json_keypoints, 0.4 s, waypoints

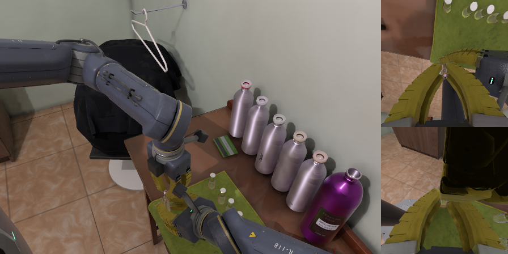R 391 4 47, 0 84 -55, 100 0 0, 13. L 406 2 112, 0 0 -100, -2 -100 0, 6. Camera 128 -319 756, 52 48 -71, 69 -72 2
{"right": {"points": [391.5, -96.6, 113.0, 374.9, 3.9, 47.5, 407.9, 4.0, 47.5]}, "left": {"points": [406.1, 1.6, 232.3, 405.6, -11.5, 112.3, 406.2, 14.6, 112.3]}}

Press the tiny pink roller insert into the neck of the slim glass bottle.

{"right": {"points": [391.7, -96.2, 112.5, 379.9, 4.3, 46.9, 403.2, 4.3, 47.0]}, "left": {"points": [406.3, 3.8, 222.3, 405.9, -9.1, 102.4, 406.4, 16.4, 102.3]}}
